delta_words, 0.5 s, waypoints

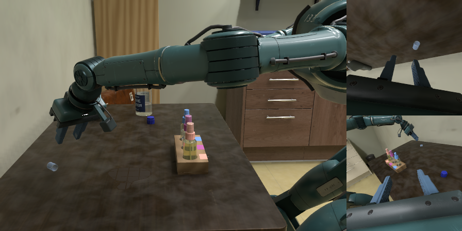R 144 204 1203, -50 25 -83, -85 1 52, 58. L -254 291 798, -43 80 42, -71 -2 -70, 36. Base. Camera 1111, 0 29 96, 100 0 0

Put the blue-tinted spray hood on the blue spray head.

R right 0 L left 20 down 24 near 26 tipaway 2 ccw 5 tipleft 2 B500500500
